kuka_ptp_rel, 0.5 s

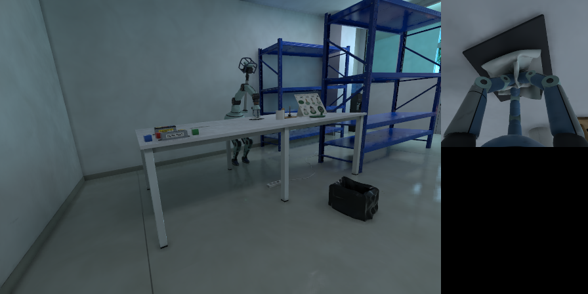R joints 10 47 62 2 59 -71, 617 -107 777, 3 0 -100, 49 87 1, 4, tips 0 -6 143, 11 7 142, -10 7 143. Torso joints 154. Base. Camera 2495 -1501 947, -89 41 -22, 43 90 -7

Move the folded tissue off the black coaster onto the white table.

PTP_REL {A1 -1.31, A2 1.93, A3 -5.61, A4 -0.34, A5 -10.67, A6 0.08}
GRIP(0.0)
SET_thumb({thumb_x 0.0, thumb_y 0.7, thumb_z 1.1})
SET_middle({middle_x -0.1, middle_y -0.9, middle_z -0.2})
